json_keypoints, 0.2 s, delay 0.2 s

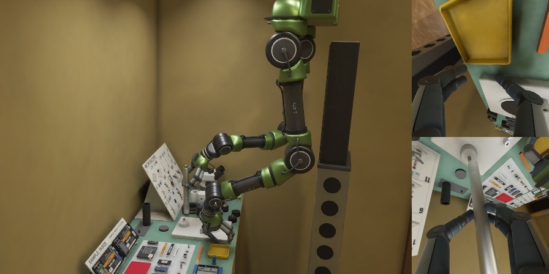R 474 93 993, 31 59 -75, -83 55 9, 15, tips 0 -18 143, 12 15 145, -12 15 147. L 281 178 813, -36 -31 -88, 93 -18 -32, 50, tips 0 35 146, 12 -32 147, -12 -32 147. Base. Camera -105 1579 1591, 31 -92 -23, -95 -32 3
{"right": {"points": [436.7, 22.2, 1082.2, 489.0, 83.0, 991.2, 459.8, 102.5, 994.3], "thumb": [0.0, -17.5, 143.4], "index": [11.5, 14.9, 145.0], "middle": [-11.5, 14.8, 147.4]}, "left": {"points": [324.2, 214.3, 918.5, 313.5, 171.4, 801.6, 248.5, 183.8, 823.9], "thumb": [0.0, 35.1, 145.5], "index": [11.5, -31.6, 146.6], "middle": [-11.5, -32.2, 146.9]}, "base": [0.0, 0.0, 0.000]}

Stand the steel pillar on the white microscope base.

{"right": {"points": [441.4, 16.7, 1069.9, 485.7, 85.0, 981.1, 468.1, 95.6, 982.9], "thumb": [0.0, 11.5, 129.4], "index": [11.5, -10.5, 131.5], "middle": [-11.5, -19.2, 127.4]}, "left": {"points": [340.9, 219.8, 972.2, 332.2, 174.7, 856.4, 269.5, 187.6, 875.4], "thumb": [0.0, 31.7, 145.9], "index": [11.5, -31.7, 146.5], "middle": [-11.5, -32.0, 147.1]}, "base": [-0.1, -0.3, 0.000]}
